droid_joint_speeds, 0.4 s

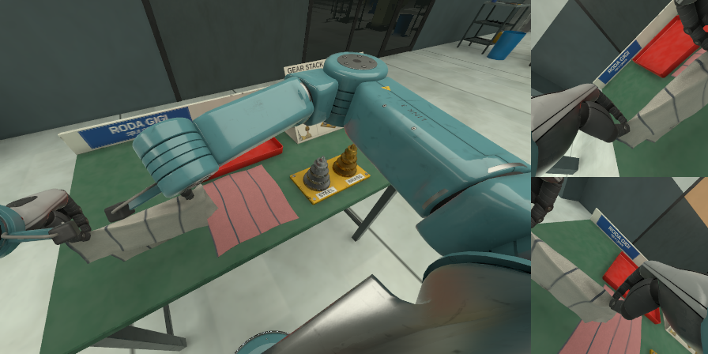R joints 103 18 -91 120 -128 97 -79, 461 -16 192, 8 0 -100, 100 -1 8, 0, tips 16 40 122, 17 54 123, 7 45 63. L joints 97 53 -85 137 50 -89 83, 462 177 192, 9 1 -100, -100 0 -9, 0, tips 15 -38 123, 17 -52 124, 6 -45 63. Torso joints 268. Base. Camera 153 -37 522, 60 -32 -73, -48 -88 0

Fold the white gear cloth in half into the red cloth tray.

[0.00, 0.00, 0.00, 0.00, 0.00, 0.00, 0.00, 1.00, 0.000, 0.000, 0.000, 0.000, 0.000, 0.000, 0.000, 0.000, 0.000, 0.00, 0.00, 0.00, 0.00, 0.00, 0.00, 0.00, 1.00, 0.000, 0.000, 0.000, 0.000, 0.000, 0.000, 0.000, 0.000, 0.000, 0.000, 0.090, -0.097, 0.003]
